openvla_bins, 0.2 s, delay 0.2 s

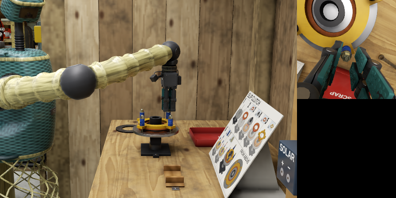R 85 31 1617, -1 98 19, -15 -19 97, 25. Base. Camera 512, 1 -98 -19

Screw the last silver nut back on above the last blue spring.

128 128 128 128 128 128 0 128 128 128
